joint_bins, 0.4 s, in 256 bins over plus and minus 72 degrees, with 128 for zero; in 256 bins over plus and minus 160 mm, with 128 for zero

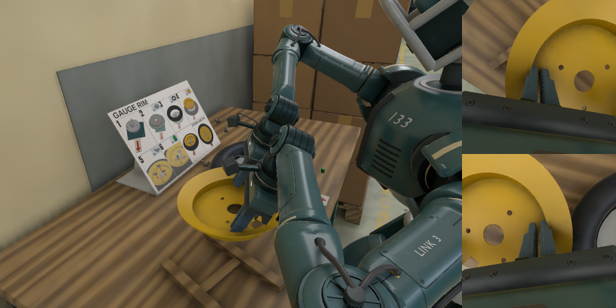R joints 116 16 -110 115 -102 67 -88, 438 2 163, 47 8 -88, 18 -98 1, 6. L joints 90 49 -83 134 -114 96 -90, 412 170 164, 46 7 -88, 14 -99 -1, 6. Torso joints 345. Base. Camera 327 624 584, 18 -86 -48, -98 -19 -2

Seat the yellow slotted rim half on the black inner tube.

128 128 128 128 128 128 128 32 128 128 128 128 128 128 128 32 128 99 75 139
